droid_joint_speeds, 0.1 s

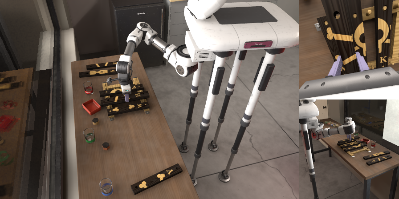R joints 53 106 -85 128 -75 87 65, 603 71 81, 0 -5 -100, 16 -99 5, 41. Torso joints 598. Base. Camera 568 1154 1073, -7 -72 -69, -100 10 0

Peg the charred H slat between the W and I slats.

[0.00, -0.01, -0.02, 0.01, -0.02, -0.01, 0.00, 0.76, 0.000, 0.000, 0.000, 0.00]
